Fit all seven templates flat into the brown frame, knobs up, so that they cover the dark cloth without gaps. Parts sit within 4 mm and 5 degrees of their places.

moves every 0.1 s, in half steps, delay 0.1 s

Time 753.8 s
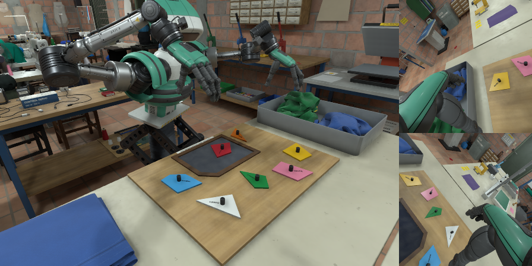C526 R494551412500600500588500453096t515488623i521606624m504606625r487607622l472604602e394534432 L576568484500600500412500547096t515512623i521394624m504394625r487393622l472396602e560551576

hold
Lm500502500
Li498500500m500519499r500511501l500502501
Li496500500m500544485r500542494l502524507
Li495500500m501555462r502563467l506554496
Lm502541456r503551448l507561468
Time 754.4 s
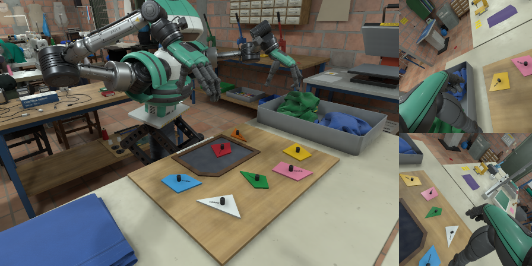C526 R494551412500600500588500453096t515488623i521606624m504606625r487607622l472604602e394534432 L576568484500600500412500547086t515512623i518395624m504427618r487422620l473411608e560551576

Li498500500m502518469l504538454
Lm501504487l502511463
Lm500501494l500500484
Lm500500495r500500495l501500494
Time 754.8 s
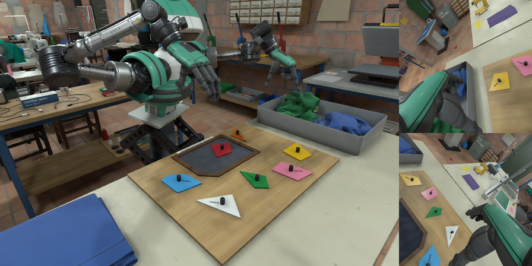C526 R494551412500600500588500453096t515488623i521606624m504606625r487607622l472604602e394534432 L576568484500600500412500547072t515512623i516395624m506456578r490460571l479461563e560551576

Ll500500498 B500500497
Lr500499497 B499500487
B499499474
B498498460
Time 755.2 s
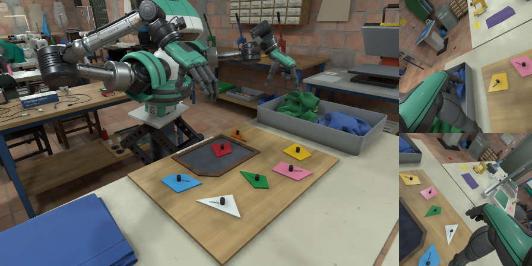C526 R491551411500600500587500451096t515488623i521606624m504606625r487607622l472604602e392534432 L574568482500600499413500549072t515512623i515394624m506456574r490460567l479461560e561551574

B498498449
B497498438
B497498430
B497498423
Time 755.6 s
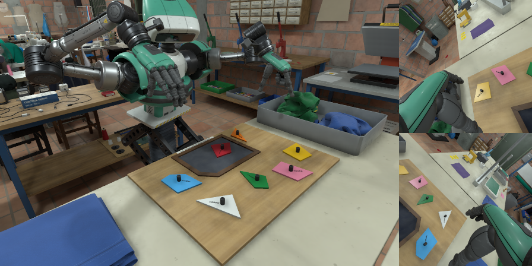C526 R469551406500600501579500439096t515488623i521606624m504606625r487607622l472604602e377534441 L562568463500600500421500561072t515512623i515394624m506456574r490460567l479461560e563551559

B497498419
B497497417
B496497418
B496497421
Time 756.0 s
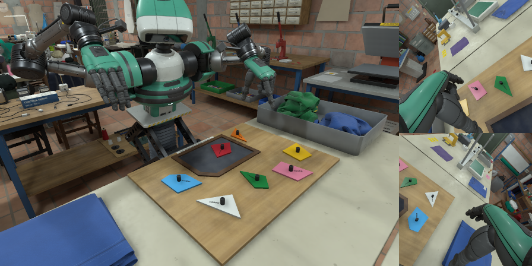C526 R436551404500600500563500422096t515488623i521606624m504606625r487607622l472604602e354534459 L540568439500600500437500577072t515512623i515394624m506456574r490460567l479461560e562551533

B497498426
B498498434
L502500500 B498498443
B498498454
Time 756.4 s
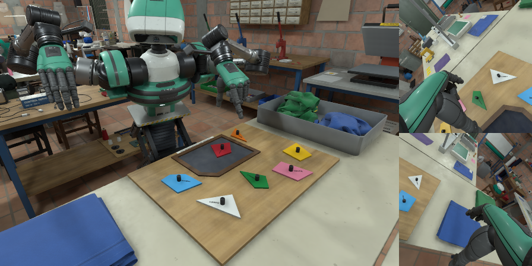C526 R404551410501600500545500411096t515488623i521606624m504606625r487607622l472604602e334534484 L513568422500600500455500589072t515512623i515394624m506456574r490460567l479461560e554551505

B498499467
R500498502 B499500480
hold
hold
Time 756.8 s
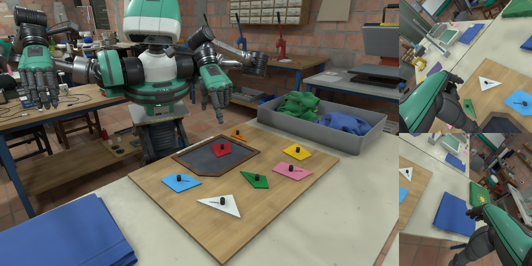C526 R395551413501600500539500408096t515488623i521606624m504606625r487607622l472604602e330534492 L504568417500600500461500592072t515512623i515394624m506456574r490460567l479461560e550551498

hold
hold
hold
hold
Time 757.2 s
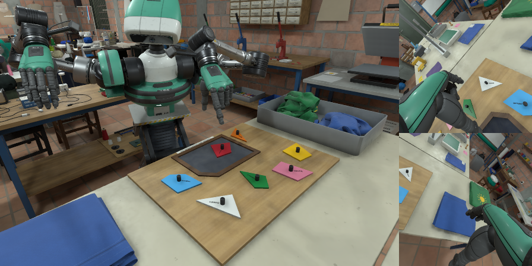C526 R395551413500600500539500408096t515488623i521606624m504606625r487607622l472604602e330534492 L504568417500600500461500592072t515512623i515394624m506456574r490460567l479461560e550551498

hold
hold
E505500
E525500
E556499
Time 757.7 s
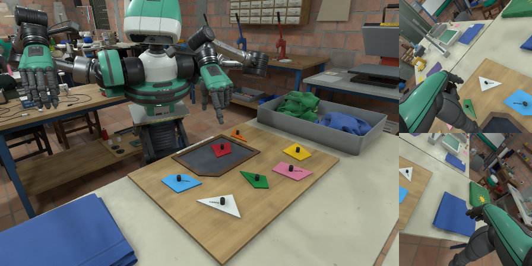C526 R395551413500600500539500408096t515488623i521606624m504606625r487607622l472604602e330534492 L504568417500600500461500592072t515512623i515394624m506456574r490460567l479461560e550551498

E591499
E620498
E636498
E635498
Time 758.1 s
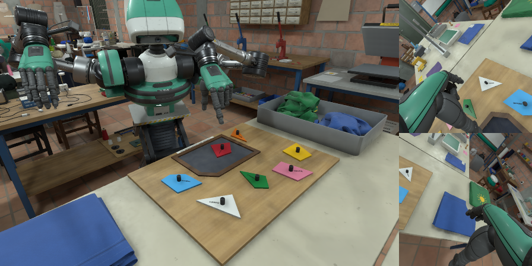C526 R395551413500600500539500408096t515488623i521606624m504606625r487607622l472604602e330534492 L504568417500600500461500592072t515512623i515394624m506456574r490460567l479461560e550551498

E617498
E585499
hold
hold
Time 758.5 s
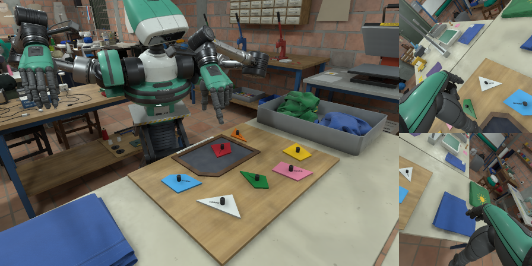C526 R395551413500600500539500408096t515488623i521606624m504606625r487607622l472604602e330534492 L504568417500600500461500592072t515512623i515394624m506456574r490460567l479461560e550551498

hold
hold
hold
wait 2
L503502506500504500500t500495501i500504501
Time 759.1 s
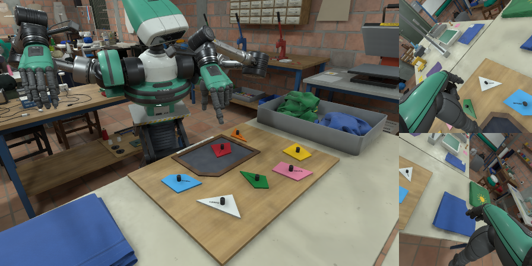C526 R395551413500600500539500408096t515488623i521606624m504606625r487607622l472604602e330534492 L504568417500600500461500592072t515512623i515394624m506456574r490460567l479461560e550551498

L504504513500510500500t500490502i500510502
L506508524500518500500t500488501i500511501
L509512536500526500500t500487500i500513500
L511520544500532500500t500490500i500511500
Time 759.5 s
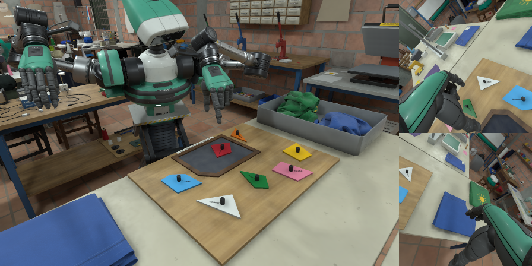C526 R395551413500600500539500408096t515488623i521606624m504606625r487607622l472604602e330534492 L505569421500600499469501595055t515501625i516406626m506456574r490460567l479461560e553552500

L514524550500536500500t500489500i500512500
L515530552501540501500t500487500i500513500
L514532553501540501500t500489500i500512500
L514540553501540501500t500490500i500512500
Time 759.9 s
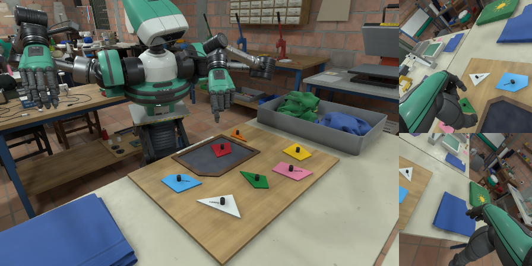C526 R395551413500600500539500408096t515488623i521606624m504606625r487607622l472604602e330534492 L508574430500600499495501600033t515487625i516422625m506456574r490460567l479461560e561558510

L514544553500540500500t500491500i500505500
L515548552500540500500t500491500i500505500
L514548550501540501500t500498499i500505499r500500499
L514552553501540501500t501487496i502519495m500500498r500500497l500499498e523514574
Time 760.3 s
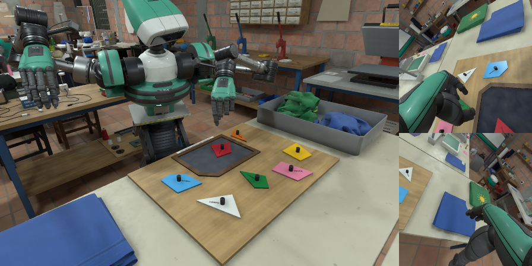C526 R395551413500600500539500408096t515488623i521606624m504606625r487607622l472604602e330534492 L511585442500600499526501597017t515475625i516431625m506456574r490460566l479461560e569565527

L512552551501540501500t500498499i500502499m500500501r500500499l501500500
L514552550500538500500t501485497i501510497m500500499r500500499l501500499
L514550547501536501500t499505502i498491503m500500501r500500501l500500501
L513550543501532501500t500497500i500503500m500500499l500500499
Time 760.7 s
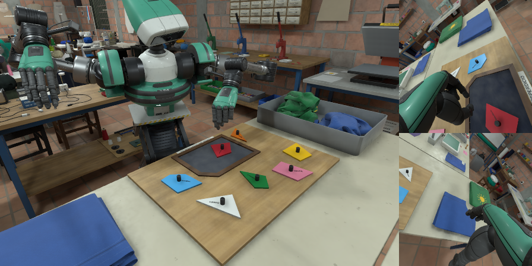C526 R395551413500600500539500408096t515488623i521606624m504606625r487607622l472604602e330534492 L513594451500600499548500588003t516466622i517441623m506456573r490460565l479461559e572566538

L510550537500528500500t499508502i499492502m500500501l500500501
L509552533500524500500
L507550529500522500500
L505544523501518501500
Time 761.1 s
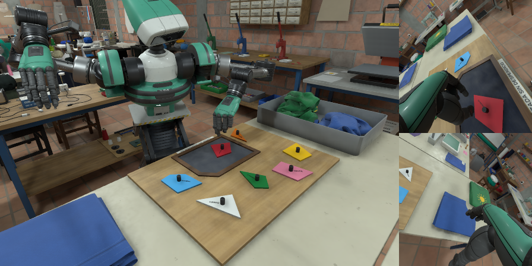C526 R395551413500600500539500408096t515488623i521606624m504606625r487607622l472604602e330534492 L515606459500600499565500576013t515473624i516433625m506456574r490460566l479461560e572568549

L505534517500514500500
L502524511500508500500
L501514507500504500500
L500506503
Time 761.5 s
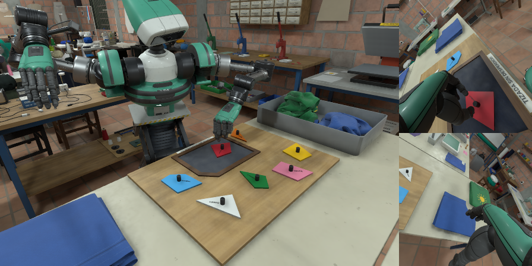C526 R395551413500600500539500408096t515488623i521606624m504606625r487607622l472604602e330534492 L516611462500600499570500571014t515474624i516433625m506456574r490460566l479461560e572569552

hold
hold
hold
L499520501
L499540501499502499500t500497500i499502500
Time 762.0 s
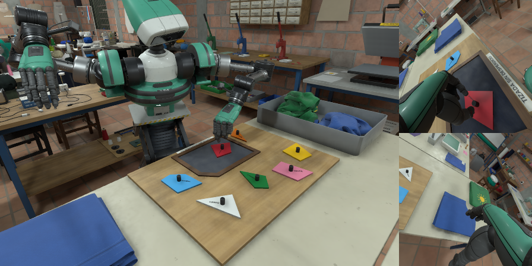C526 R395551413500600500539500408096t515488623i521606624m504606625r487607622l472604602e330534492 L516612462500600500570500571014t515474624i516433625m506456574r490460566l479461560e572569552

L499544501i500501500
L500530500499500499500t501492499i501506499m500500498r500500498l500500498
L500518500t500496500i500504500m500501500r500500501l501500500
L500510500t500496500m500500501r500500501l500500501
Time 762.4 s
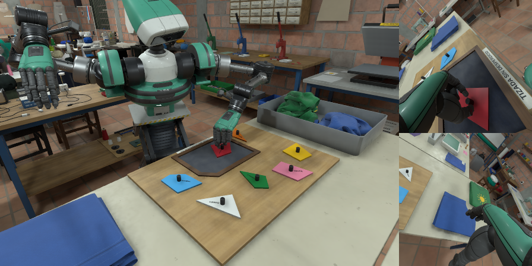C526 R395551413500600500539500408096t515488623i521606624m504606625r487607622l472604602e330534492 L516619462501600499571500571007t515469624i516436625m506456573r490460565l479461559e572571552

Lt500497501i500502501m500500501l500500501
Lt500496500i500504500
Lt500495500i501505500
Lt500499500i500502500
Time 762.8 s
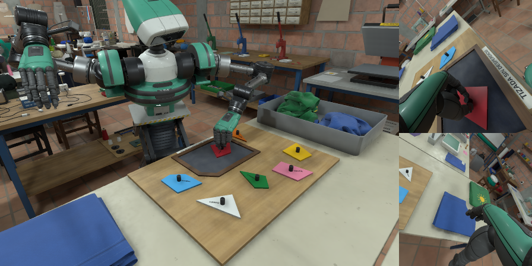C526 R395551413500600500539500408096t515488623i521606624m504606625r487607622l472604602e330534492 L516620462501600499571500571003t515466625i516439626m506457574r490460566l479461560e572571552

Lt500495498i501505498m500500499r500500499l500500499
L500496500t501490497i501509497m500500497r500500497l500500497
L500488500l501500497
L500474500m500500497r500500497
L500462500m500500497r500500497l501499497
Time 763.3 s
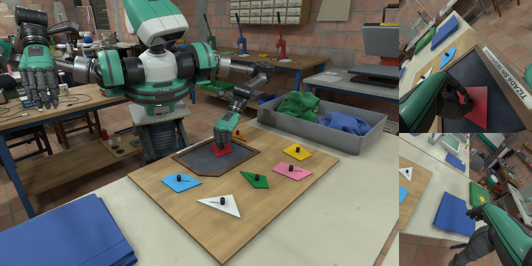C526 R395551413500600500539500408096t515488623i521606624m504606625r487607622l472604602e330534492 L516620462501600499571500571001t515464624i516440625m506456572r490460564l479461557e572571552

L499458501500504500500m500500497
L500464506501512499500m500500497r499500497l500500498
L498474510500526500500m500500497r499500497l500500498
L498484515500542500500e502494490
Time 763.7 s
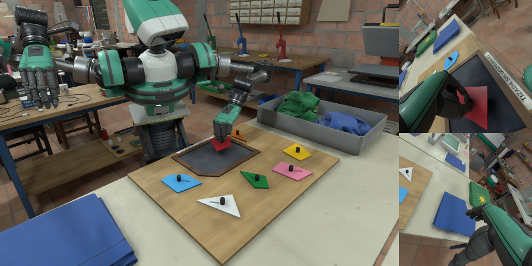C526 R395551413500600500539500408096t515488623i521606624m504606625r487607622l472604602e330534492 L516612462501600499573500568001t515464625i516440626m507456569r490460561l479460555e572569552

L499492523501556501500m500500497r500499497l500499498
L500498527501568501500
L499500528501574501500m500500497l500499498
L499500528500578500500
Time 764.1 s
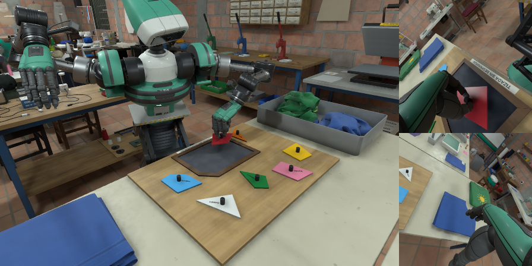C526 R395551413500600500539500408096t515488623i521606624m504606625r487607622l472604602e330534492 L516610467501600499592500538001t515464625i516440626m507456565r490459557l478459552e572569549

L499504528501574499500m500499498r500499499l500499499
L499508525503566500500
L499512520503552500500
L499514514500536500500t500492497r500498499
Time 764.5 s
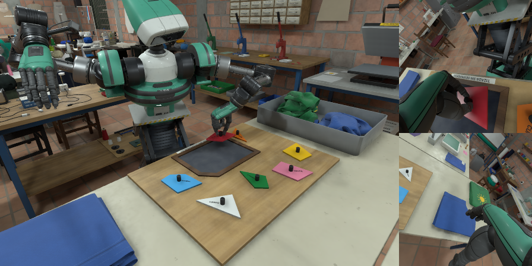C526 R395551413500600500539500408096t515488623i521606624m504606625r487607622l472604602e330534492 L515611472500600500599500488002t515464625i516440626m507455563r490458556l478458551e571573541

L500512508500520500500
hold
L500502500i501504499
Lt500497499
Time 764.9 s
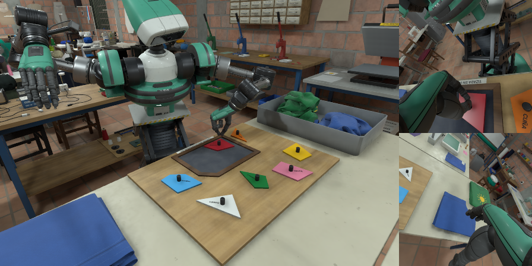C526 R395551413500600500539500408096t515488623i521606624m504606625r487607622l472604602e330534492 L515613474500600500596500471000t515458622i517446624m507455563r490457555l478458551e570575538

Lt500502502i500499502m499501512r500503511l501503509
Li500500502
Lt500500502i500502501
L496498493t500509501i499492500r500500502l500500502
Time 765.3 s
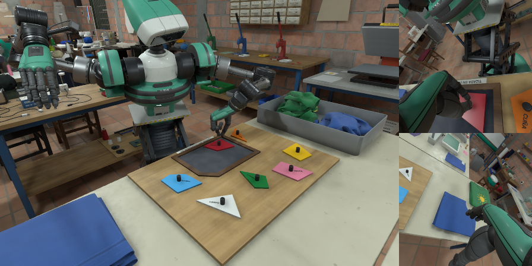C526 R395551413500600500539500408096t515488623i521606624m504606625r487607622l472604602e330534492 L515613474500600500596500471000t515460624i517445626m506456573r490460565l479461559e570575538

L490498477t500514500i498487499
L487498471
Li499493500e496496481
hold
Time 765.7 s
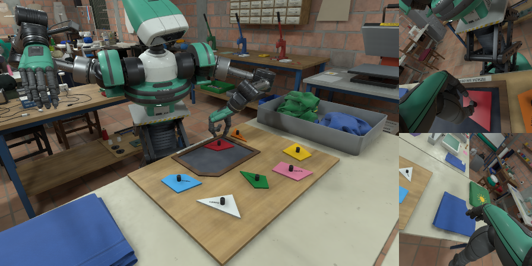C526 R395551413500600500539500408096t515488623i521606624m504606625r487607622l472604602e330534492 L513613470500600500596500471013t515473624i515434625m506456575r490460566l479461560e569576533

hold
hold
L499514501
L497530500499500499500t500497500i500503500
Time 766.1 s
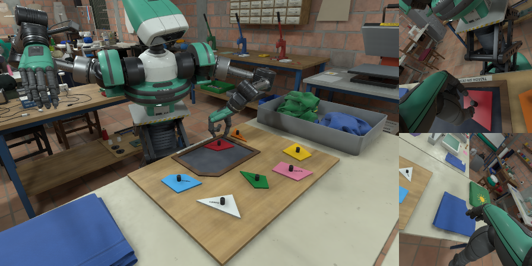C526 R395551413500600500539500408096t515488623i521606624m504606625r487607622l472604602e330534492 L513613470500600500596500471014t515474624i515433626m506456575r490460566l479461560e569575534

L499534501t500495499i500504499m500501499
L499526501t500497500i500502500m500501500
L500516500t500496500i500505500
L500510500i500503500
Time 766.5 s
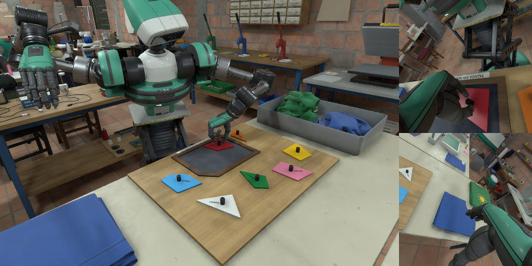C526 R395551413500600500539500408096t515488623i521606624m504606625r487607622l472604602e330534492 L513619470501600500596499471009t515470624i515436625m506457574r490460566l479461560e569577534

Lt500496500i501505500
Lt500496500i501505500
hold
Lt500499499i500502499
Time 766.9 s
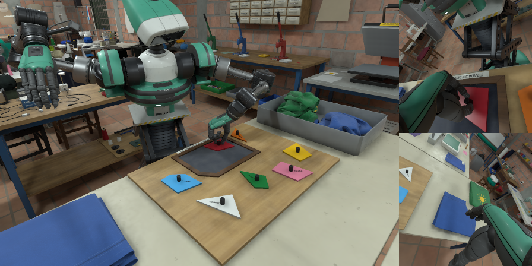C526 R395551413500600500539500408096t515488623i521606624m504606625r487607622l472604602e330534492 L513620470501600500596499471003t515467625i516441626m506457575r490460566l479461560e569577534

Lt500494498i500505498m500500498r500500499l500500499
L500496500t501492497i501508497m500500497r500500497l501500497
L500488500
L500476500t501492498m500500497r500500497l501499497
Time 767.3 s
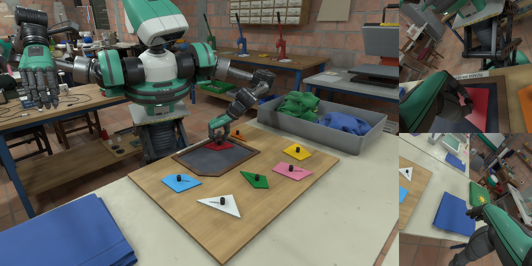C526 R395551413500600500539500408096t515488623i521606624m504606625r487607622l472604602e330534492 L513620470501600500596499471002t515466624i516442625m506457572r490460564l479461558e569577534

L500462500m500500497r500500497l501500497
L504464510500496500500m500500497
L510478523501490501500m500500497r500500497l500500498
L515494527501490501500
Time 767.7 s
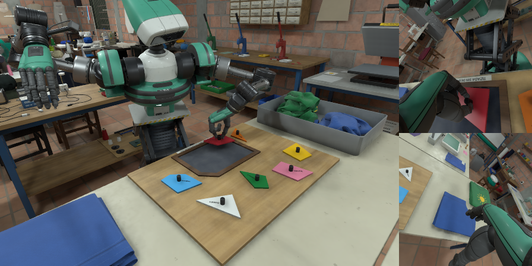C526 R395551413500600500539500408096t515488623i521606624m504606625r487607622l472604602e330534492 L514613472501600500597499474002t515466624i516442625m506456569r491460560l480461554e570575537

Lm500500497r499500497l500499498
hold
Lm500500497r500499498
Lm500500497l500499499
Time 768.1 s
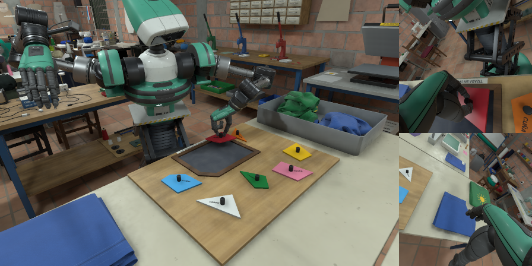C526 R395551413500600500539500408096t515488623i521606624m504606625r487607622l472604602e330534492 L515613474500600500597500476002t515466624i516442625m506456566r490460558l479460552e571574540

L500500500500498500500
L501510501501496501500m500499498r499499499
L501520501501492501500
L500524500r499499499l500499499
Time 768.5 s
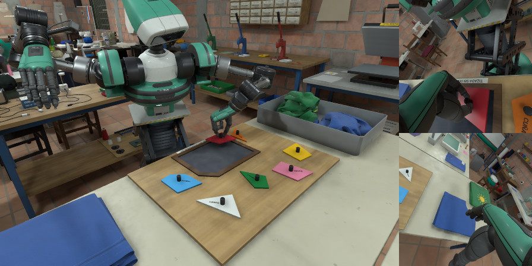C526 R395551413500600500539500408096t515488623i521606624m504606625r487607622l472604602e330534492 L515615474500600501598501478002t515466624i516442625m506456563r490459557l479459552e571574540

L500520500
L500516500
L499514501
L500508506
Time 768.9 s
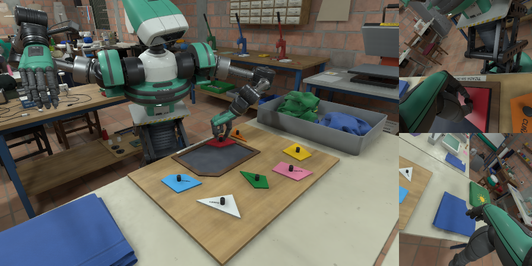C526 R395551413500600500539500408096t515488623i521606624m504606625r487607622l472604602e330534492 L515619474500600501598501480002t515466624i516442625m506455563r490458556l478458551e570575541

L500504508
L501500507
L500500506t501494498i501506498r500499500
L500500503t500498500i500502500
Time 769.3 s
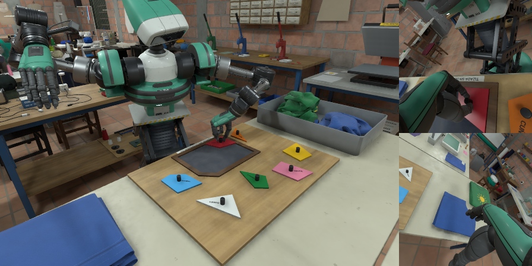C526 R395551413500600500539500408096t515488623i521606624m504606625r487607622l472604602e330534492 L515620475500600501598501480003t515466624i516442625m506455563r490458556l478458551e571575542

L501502501t500501500i500499500r500501500
L500502500t500501500i500499500r500501500
L500502500t500502500i500498500
Lt500502500i499498500
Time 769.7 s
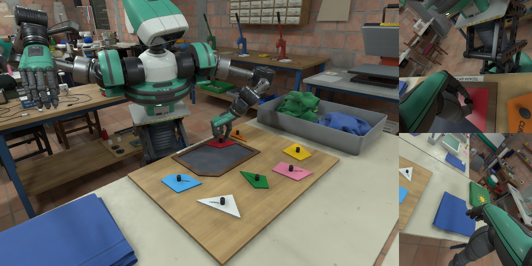C526 R395551413500600500539500408096t515488623i521606624m504606625r487607622l472604602e330534492 L515620475500600501598501480005t515468624i516440626m506455563r490458556l478458551e571575542

Lt500505500i499493500m500500502r500500501l500501501
Lr500502503
Lm500501507r500501506l500501504
Lt500502500m500501504r500501504l500501503
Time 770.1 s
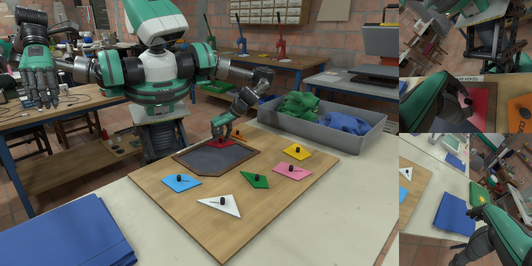C526 R395551413500600500539500408096t515488623i521606624m504606625r487607622l472604602e330534492 L515620475500600501598501480013t515473624i515433626m506456566r490460559l478459552e571576542

L500494500m500502505r500500503l501501506
L500484500m500501504r500500502l501501504
L500472500r500500502l501501504
L500462500r500500502l500500502
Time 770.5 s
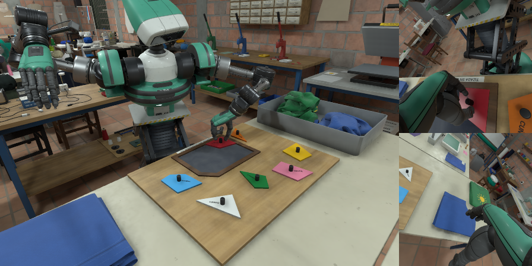C526 R395551413500600500539500408096t515488623i521606624m504606625r487607622l472604602e330534492 L515618475500600501598501480013t515473624i515433626m506458571r490460563l479461558e571575542

L503462497500496500500m500499502r500500502
L512470489500488500500r500500502l500500501
L526482476500474500500m500499502r500500502
L544488459501458499500e505484512
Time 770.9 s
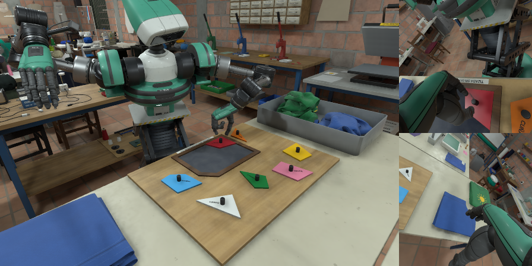C526 R395551413500600500539500408096t515488623i521606624m504606625r487607622l472604602e330534492 L517612474500600500599501485014t515474624i515433626m506457573r490460565l478461559e571573542

L559492446501442499500e505484514
L569496433500430500500e504486516
L575500425500424500500
L579500424499422499500
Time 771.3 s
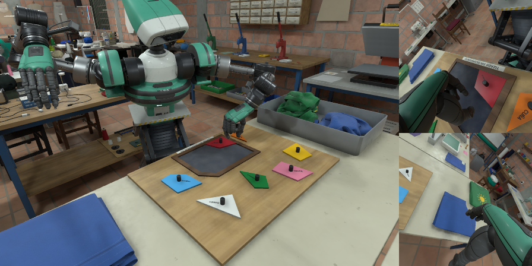C526 R395551413500600500539500408096t515488623i521606624m504606625r487607622l472604602e330534492 L529611462499600501596500527014t515474624i515433626m506457574r490460566l478461560e572571545

L579500424499422499500
L578500422499422499500
L576500424499422499500
L576502424500422497500
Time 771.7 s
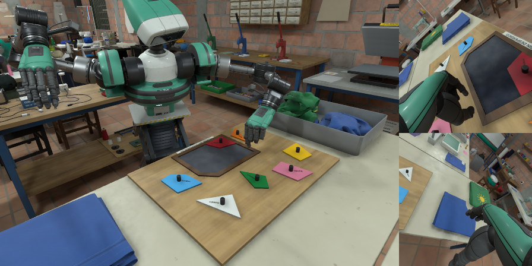C526 R395551413500600500539500408096t515488623i521606624m504606625r487607622l472604602e330534492 L545611447499600501569500573014t515474624i515433626m506457574r490460566l478461560e572570545

L576502424500422497500
L576504424500422497500e496496463
L574506426497424497500
L566508433497432497500
